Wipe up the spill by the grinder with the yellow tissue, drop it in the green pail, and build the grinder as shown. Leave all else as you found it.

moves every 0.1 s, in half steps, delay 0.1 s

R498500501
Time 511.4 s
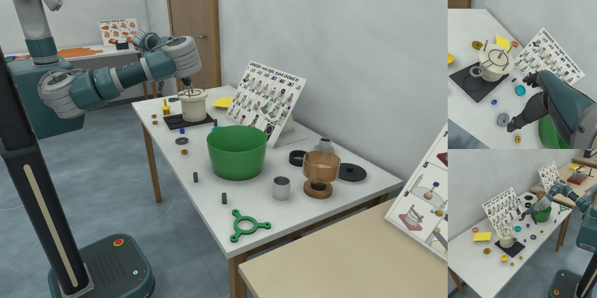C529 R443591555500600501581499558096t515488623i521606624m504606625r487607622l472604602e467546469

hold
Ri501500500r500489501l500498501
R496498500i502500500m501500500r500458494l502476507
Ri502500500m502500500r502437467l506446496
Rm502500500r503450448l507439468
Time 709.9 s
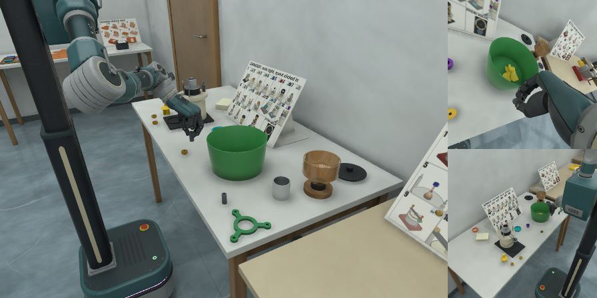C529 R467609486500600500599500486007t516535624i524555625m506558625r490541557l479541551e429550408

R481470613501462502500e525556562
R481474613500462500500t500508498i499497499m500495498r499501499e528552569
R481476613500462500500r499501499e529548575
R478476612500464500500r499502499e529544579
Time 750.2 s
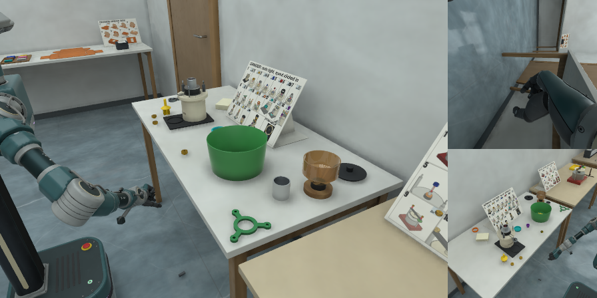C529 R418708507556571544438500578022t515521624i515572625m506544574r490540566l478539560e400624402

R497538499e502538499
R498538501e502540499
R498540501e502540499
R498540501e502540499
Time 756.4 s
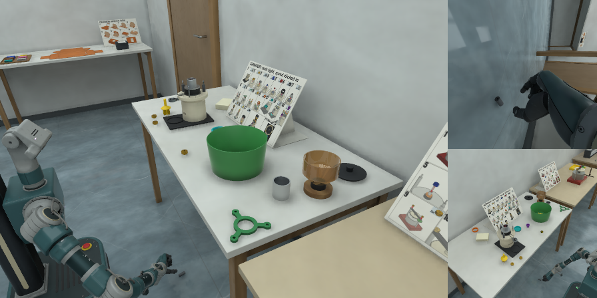C529 R424816509555571544438500578022t515521624i515572625m506544574r490540566l478539560e397728411

R516538505
R509520504
hold
hold
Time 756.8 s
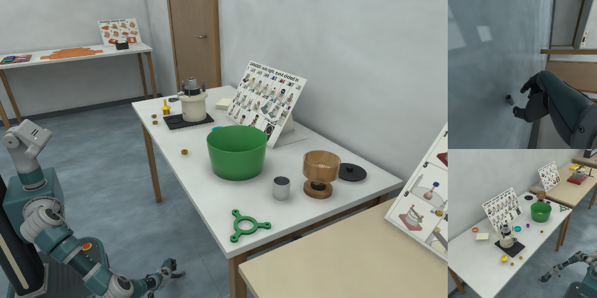C529 R427823511555571544438500578022t515521624i515572625m506544574r490540566l478539560e396732415

hold
hold
R502498499
R504498498
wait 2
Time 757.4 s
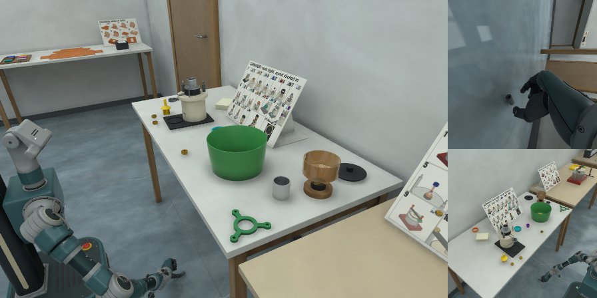C529 R427823511555571544438500578022t515521624i515572625m506544574r490540566l478539560e396732415

hold
R508514507502498499500t500502500i500498500
R516530514502496499500t500507499i500493499m500500499r500500499l501501499
R511534512t500502500i500498500m500500501r499500500l501500500
R507526505t500505499i500495499m500500499r500500499l500500499
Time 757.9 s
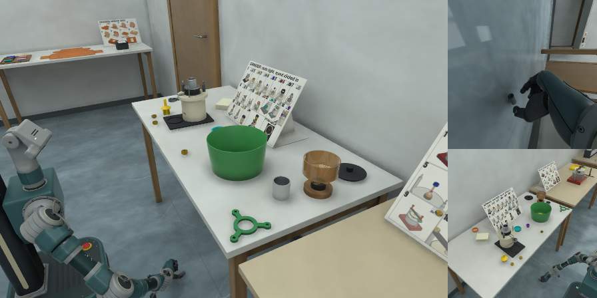C529 R429827512555570545437499577016t515525624i515569625m506544573r490540565l479539559e395735420

R503520501t500498500i500502500m500500501r500500501l500500501
R501514502
R500508500
hold
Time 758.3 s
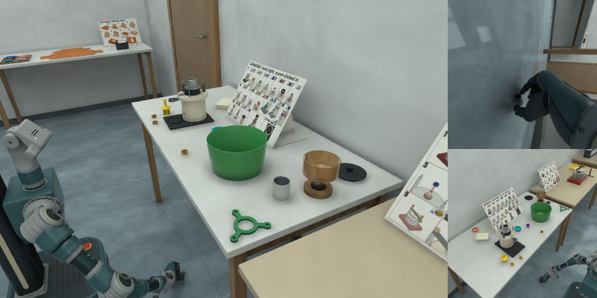C529 R430831513555570545437499577018t515524624i515570625m506544574r490540566l479539560e393738423

R500500500
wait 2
R500500500
R500502500
R500502500
hold
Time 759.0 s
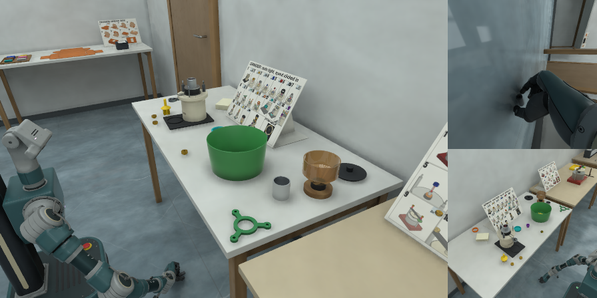C529 R430832513555570545437499577018t515523624i515570625m506544574r490540566l479539560e393738423

Rt500503500i500498500l500500499
Rt500507499i500494499m500500498r500500498l500500498
R500502500t501511498i501490498m500500497r500500497l501500497
R500504500i501491498m500500497r500500497
R499506498t501502500i501496500m500500497r500500497l501501497
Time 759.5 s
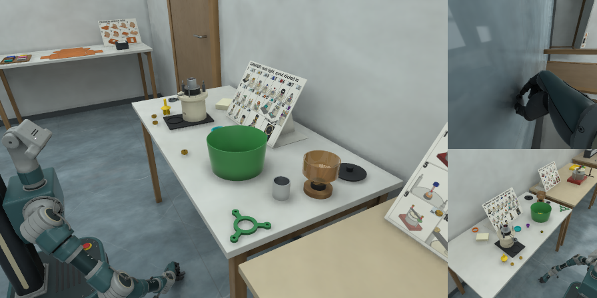C529 R430832513555570546437499577007t515532623i515564624m506544571r490540564l479539557e393738424

R501506497497500499500t500497501i500500501m500500497r500500497
Rt500495501i500502501m500500497r500500497l500500498
Rt500495501i500504501r500501498l500500499
Rt500496501m500500501r500501500
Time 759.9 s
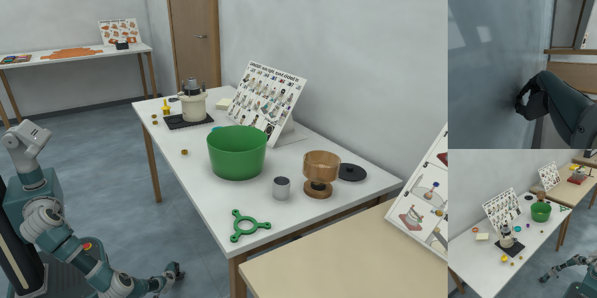C529 R430832513555570545436499577010t515529623i515564624m506544568r490540560l479540555e393738424

R501506497t500496501i500504501r500501502l500500501
R499504494i500504501m500500503r500500502l500500502
R498500492t501503500i500499500r500500502l500499502
Rt501509499i501493499l500500501
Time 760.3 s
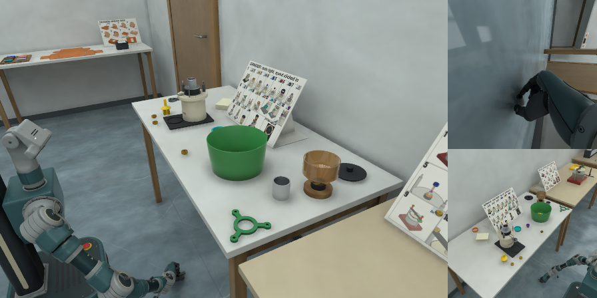C529 R430832512555570545437500577014t515526624i515567625m506544570r490541562l479540556e393738423

Rt501515496i502486496m500500498r500500498l500500499
Rt502516495i503484495m500500497l501501498
Rt501512496i502487496m500500497r500500497l501501498
Rt501510497m500500497r499500497l501501498
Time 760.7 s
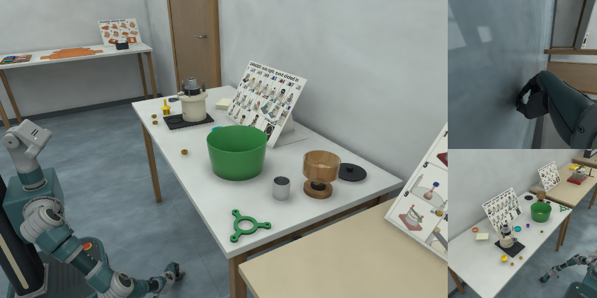C529 R430832512555571545437500577002t515536622i516561624m507544568r490541560l479540555e393738423

Rm500500497l500500498
Rt501511497i502487496m500500497r500501497l500500498
Rm500500497r500501498l500500498
hold
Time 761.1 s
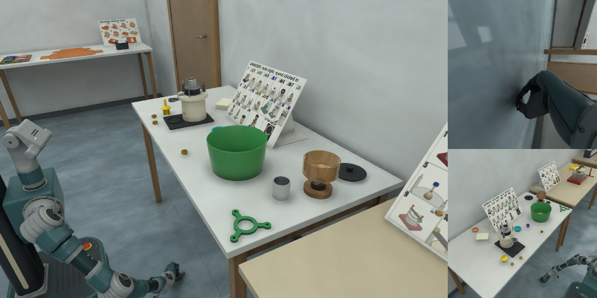C529 R430832512555571545437500577002t515535623i516561624m507544564r490542557l479541552e393738423

Rt502512496i503486495m500501499r500501499l500501499
hold
hold
hold
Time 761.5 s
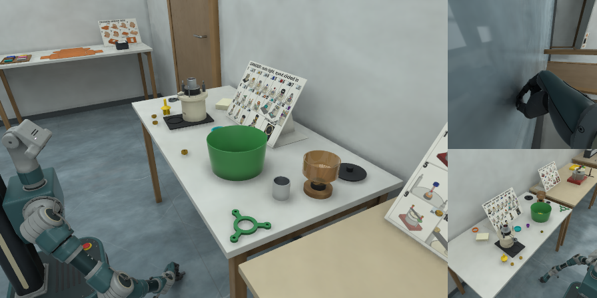C529 R430832512555570545437500577002t515536623i516561624m507545563r490542556l478542551e393738423

R501496497
R499488498
R500480500t502509497i501488496m500501499r499501499
R498476501t501504499i499493498l500500499
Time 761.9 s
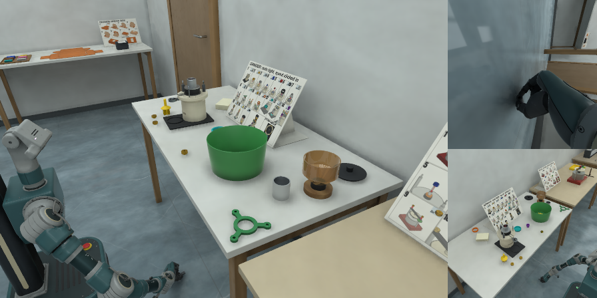C529 R430830512555571545437500577002t515535623i517561624m507545563r490543556l478542551e394736421

R494468496t501503500i499495499
R488456495m500500501
R479436490t501505499r500500501l501500501
R467420488i501494499
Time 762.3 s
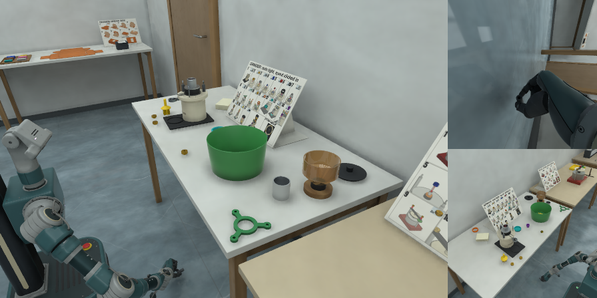C529 R427821511555571545437500577004t516534624i516561625m507545563r489543556l478542551e397730414

R461414484
R462416483t501508498i501492498
R470432486t501509497i501491497r500500499
R478452491t501511496i502489496
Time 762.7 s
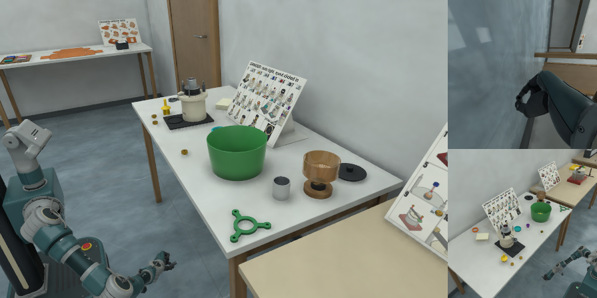C529 R420804507555570545437500577003t516534624i516561625m507545563r490543557l478542551e401718404

R487476496t501509497i502491497m500500499l500500499
Rt500505499i501495499
hold
Ri500494498m500500501l500500501
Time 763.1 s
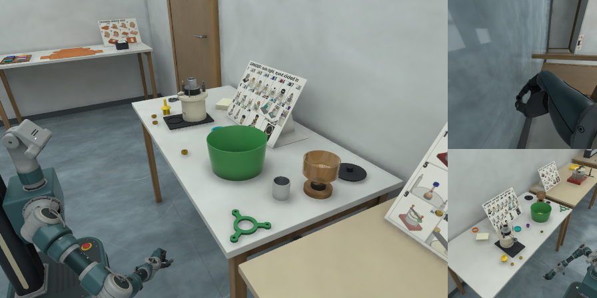C529 R418801507555570545436500577004t515534624i516561625m507545562r490543556l478542551e402716402

Rt501507498i501493498r500500501
R500496500
R500490500e499492498
R500482500e497484499
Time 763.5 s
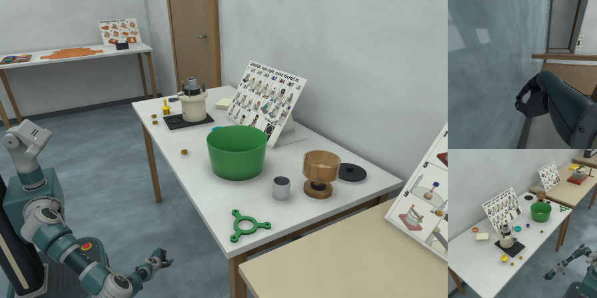C529 R418800507555570545436500577003t516534624i516561625m507545563r490543557l478542552e402715402

R500476500e497478499
R500470500e498472501
R500464500e500466500
R500458500e500460500
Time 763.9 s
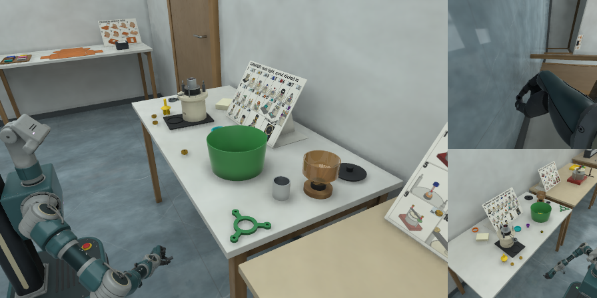C529 R418794507555570545436500577003t516534624i516561625m507545563r490543557l478542552e402709402

R498452501e502456499
R500448500e504452498
R500452500e502456499
R500458500e500460500
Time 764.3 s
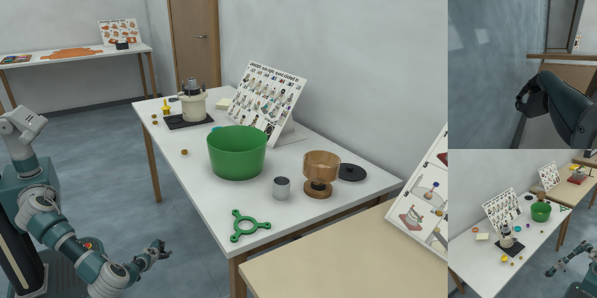C529 R418783507555570545436500577003t516534624i516561625m507545563r490543557l478542552e402699402

R498460501e498462501
R500458500e500458500
R500458500e498460501
R500456500e500456500
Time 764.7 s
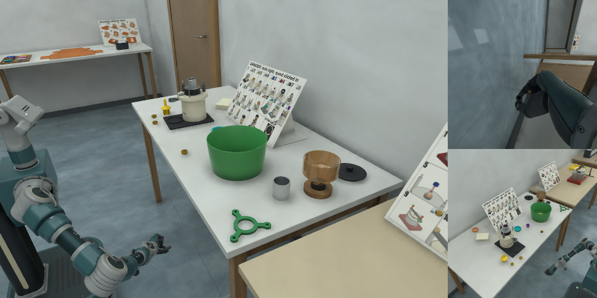C529 R418775507555570545436500577003t516534624i516561625m507545563r490543557l478542552e402690402

R498454501e500456500
R498456501e500458500
R500460500e498460501
R500458500e498458501
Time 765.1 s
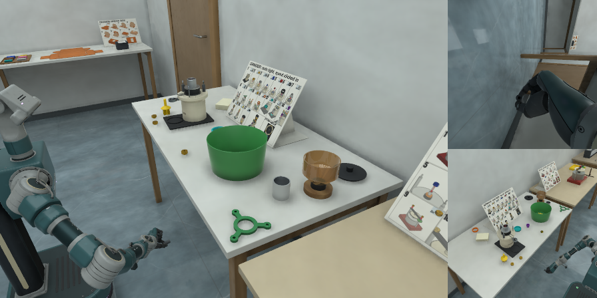C529 R418766507555570545436500577003t516534624i516561625m507545563r490543557l478542552e402681402

R500452500e500456500
R498454501e500458500
R500458500e500460500
R498460501e500460500
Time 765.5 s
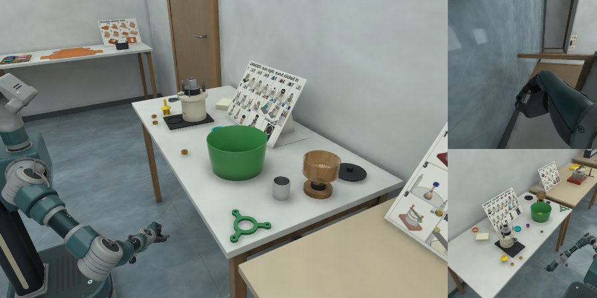C529 R418756507555570545436500577003t516534624i516561625m507545563r490543557l478542552e402672402

R498458501e500460500
R498458501e500460500
R500458500e500460500
R500458500e500460500
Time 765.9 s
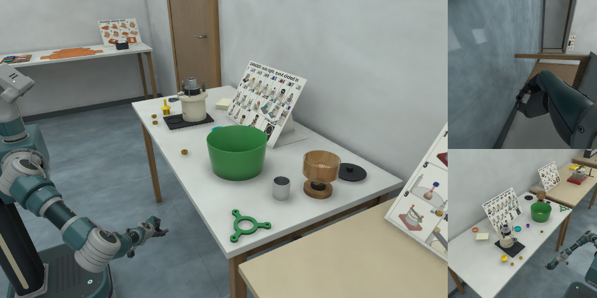C529 R418748507555570545436500577003t516534624i516561625m507545563r490543557l478542552e402663402

R500458500e500460500
R498460501e500460500
R498460501e500460500
R498460501e500460500
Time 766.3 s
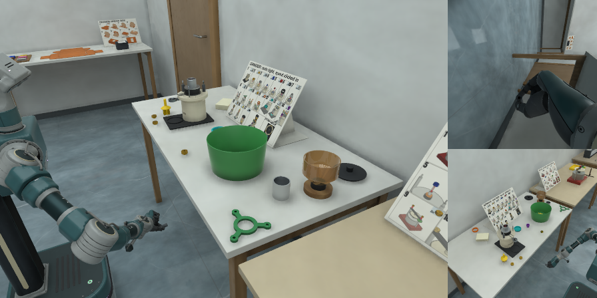C529 R418739507555570545436500577003t516534624i516561625m507545563r490543557l478542552e402655402

R500460500e499460498
R500460500e497462499
R500458500e497460499
R498456501e500458500
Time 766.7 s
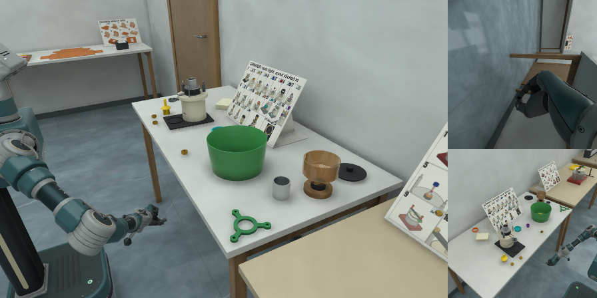C529 R418731507555570545436500577003t516534624i516561625m507545563r490543557l478542552e402646402

R498458501e500460500
R498460501e500460500
R500458500e500460500
R498458501e500460500
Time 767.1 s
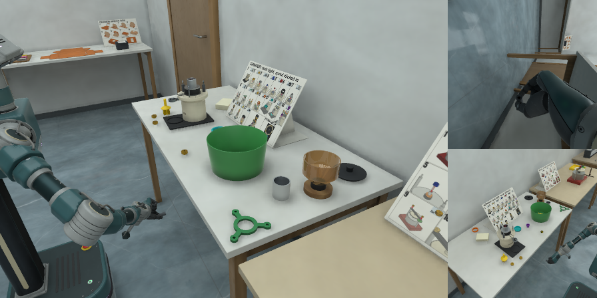C529 R418722507555570545436500577003t516534624i516561625m507545563r490543557l478542552e402638402

R498458501e499460498
R498460501e498462501
R498458501e498460501
R498456501e500456500
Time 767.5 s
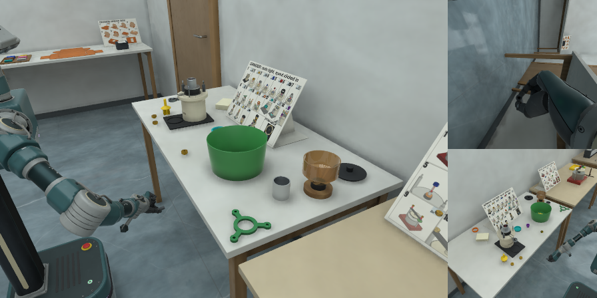C529 R418713507555570545436500577003t516534624i516561625m507545563r490543557l478542552e402629402

R499456498e500456500
R499458498e500458500
R500462500e498462501
R498468501e496468502
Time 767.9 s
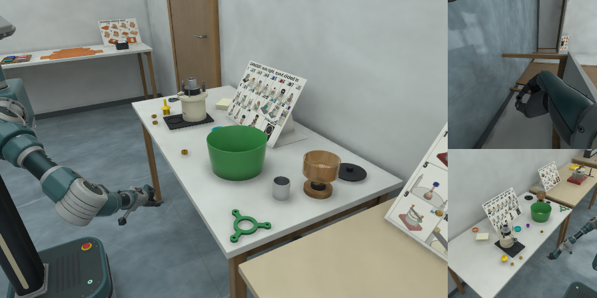C529 R418705507555570545436500577003t516534624i516561625m507545563r490543557l478542552e402620402

R498474501e496474502
R498482501e498482501
R498488501e500488500
hold
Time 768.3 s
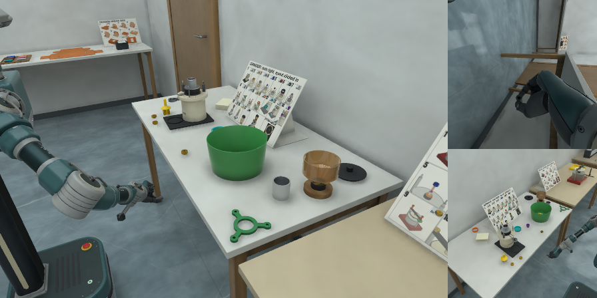C529 R418701507555570545437500577003t516534624i516561625m507545563r490543557l478542552e401617402

R498496501
hold
hold
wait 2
R498494501
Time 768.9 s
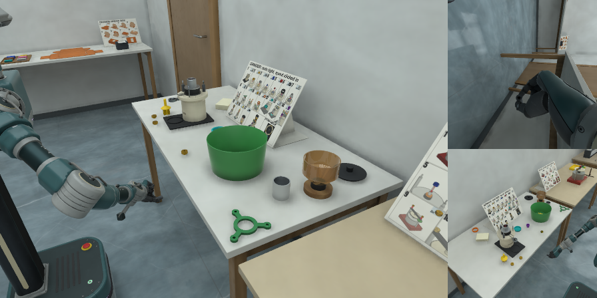C529 R418701507555570545436500577003t516534624i516561625m507545563r490543557l478542552e401616402

R498486501e499488498
R498476501e499478498
R500470500e498470501
R500464500e498462501
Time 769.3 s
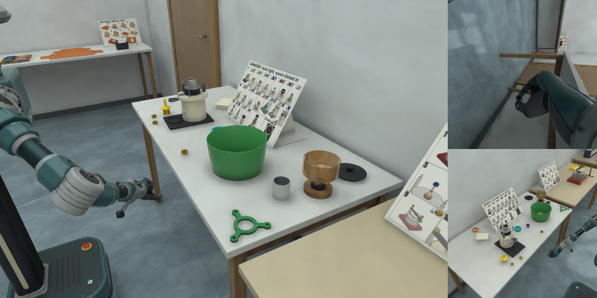C529 R418696507555570545437500577003t516534624i516561625m507545563r490543557l478542552e401612402

R498454501e500456500
R496448502e503452496
R498448501e503452496
R500450500e504452498
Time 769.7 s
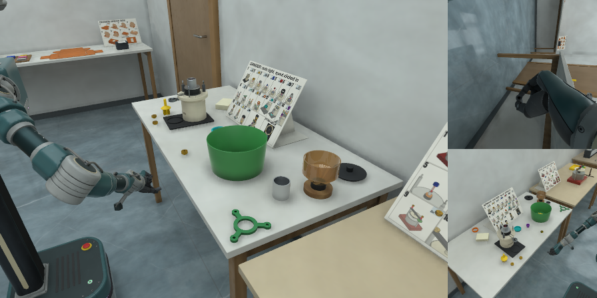C529 R418686507555570545437500577003t516534624i516561625m507545563r490543557l478542552e402602402

R497458499e500458500
R497458499e500458500
R498460501e500458500
R498456501e501456502
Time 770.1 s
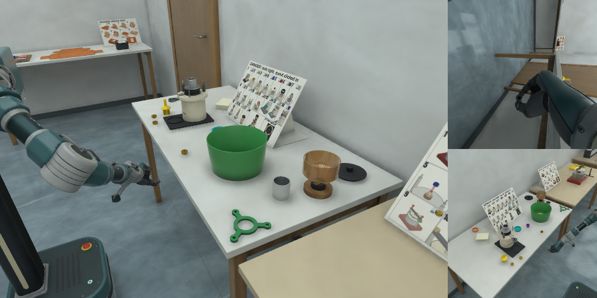C529 R418677507555570545437500577003t516534624i516561625m507545563r490543557l478542552e402593402

R496456502e500456500
R498456501e500456500
R498456501e500456500
R498454501e500454500
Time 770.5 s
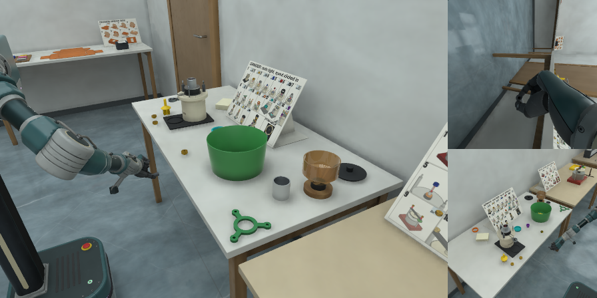C529 R418668507555570545437500577003t516534624i516561625m507545563r490543557l478542552e402584402

R498452501t502506499l501500500e502452499
R498456501e502456499
R497462499e500462500
R497462499e498462501
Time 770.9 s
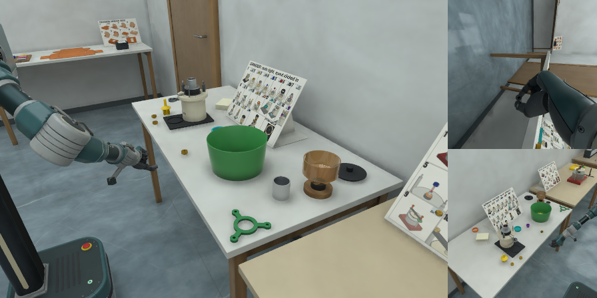C529 R418659507555570545436500577004t517534624i516561625m507545563r490543557l478542552e402575402

R498458501e500458500
R498458501e500458500
R498456501e500458500
R498454501e500456500
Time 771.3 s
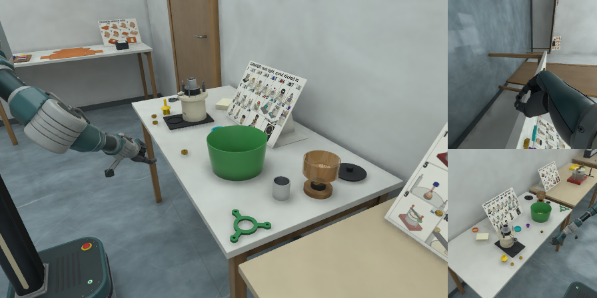C529 R418650507555570545436500577004t517534624i516561625m507545563r490543557l478542552e402566402

R498454501e500456500
R498456501e500456500
R498456501e500456500
R498456501t500507498e500456500
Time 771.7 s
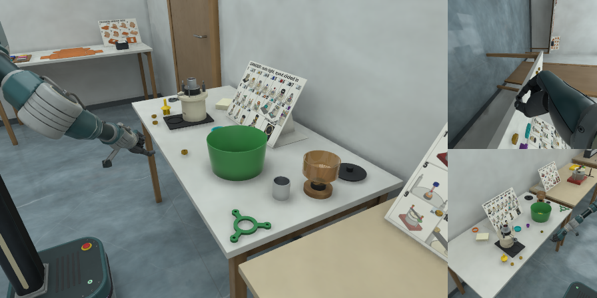C529 R418642507555570545437500577004t517534624i516561625m507545563r490543557l478542552e402559402

R498456501e500456500
R498456501e500456500
R498456501e500456500
R496458502e500456500
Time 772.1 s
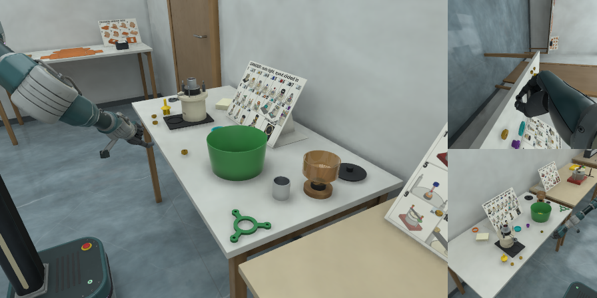C529 R419632507555570545437500577004t516534624i516561625m507545563r490543557l478542552e402548402

R496460502e499458503
R498466501e497462504
R498476501e498472501
R497486499e500484500
